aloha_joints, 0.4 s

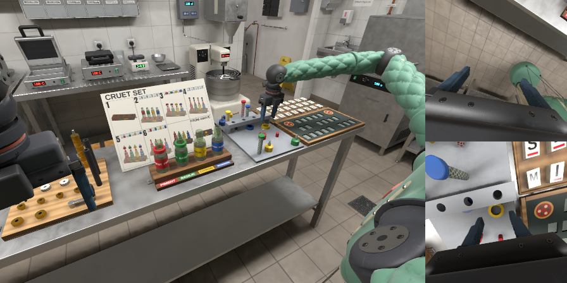R joints 113 52 -108 115 -81 83 -107, 708 -234 925, 6 -1 -100, -22 -97 0, 56. L joints 36 120 -20 115 121 -97 12, 440 647 1144, 0 0 -100, 0 -100 0, 110. Torso joints 494. Base. Camera 142 589 1402, 65 -54 -54, -64 -77 0
[0.628, 2.102, -0.343, 2.001, 2.105, -1.687, 0.207, 1.00, 1.974, 0.905, -1.885, 2.000, -1.407, 1.453, -1.863, 0.51, 0.494, 0.000, 0.000, 0.000]

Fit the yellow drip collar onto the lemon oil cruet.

[0.630, 2.103, -0.344, 2.001, 2.105, -1.687, 0.207, 1.00, 1.946, 0.899, -1.884, 1.970, -1.372, 1.458, -1.900, 0.51, 0.494, 0.000, 0.000, 0.000]
